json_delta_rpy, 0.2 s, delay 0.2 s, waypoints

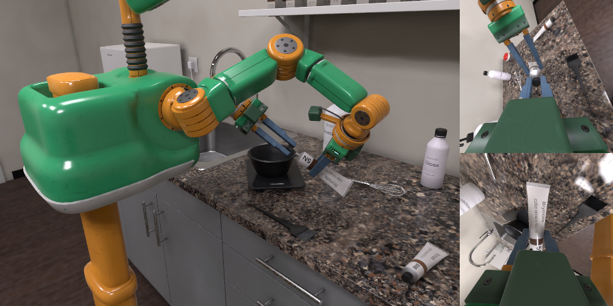R 364 -253 140, 20 63 -75, -90 -18 -40, 33. L 327 -191 183, 41 -68 -61, -78 9 -62, 16. Camera -282 -721 493, 58 72 -37, 77 -64 -4

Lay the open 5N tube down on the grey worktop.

{"right": {"position": {"x": 0.1, "y": -0.2, "z": 0.0}, "rotation": {"roll": 0.0, "pitch": 0.1, "yaw": 0.3}}, "left": {"position": {"x": -2.2, "y": 4.8, "z": 4.1}, "rotation": {"roll": 0.7, "pitch": -1.1, "yaw": -1.3}, "grip": 0.19}}
